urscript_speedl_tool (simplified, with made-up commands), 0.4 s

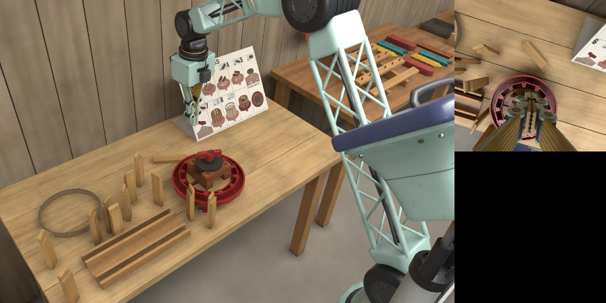R -69 832 1151, -1 100 0, 64 1 77, 0. Base. Camera 1096, 4 64 76, 100 -6 0

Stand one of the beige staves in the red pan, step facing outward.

speedl(in_tool([0.000, 0.001, -0.001, 0.00, 0.00, 0.00]), a=5)
rq_move(197)
set_base([0.000, 0.000, 0.000])
